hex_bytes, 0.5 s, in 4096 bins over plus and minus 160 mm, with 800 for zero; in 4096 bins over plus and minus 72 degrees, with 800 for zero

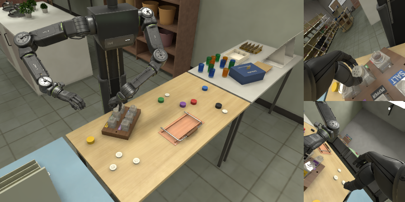R -368 718 861, 47 87 -18, 81 -50 -30, 55, tips 13 6 105, 18 73 106, 3 73 105, -10 73 102, -23 75 92. L -208 858 1014, 0 100 0, 95 0 -32, 30, tips 13 -17 104, 20 -60 105, 5 -60 105, -9 -35 48, -18 -35 44. Base. Camera 970, 1 61 79, 100 -2 0

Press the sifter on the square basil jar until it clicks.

80080080080080080050D8008008008008008008008008008008008008008008007F88008488008008009097F48C88277FC79C80F80078D81E800800800800800800800800800
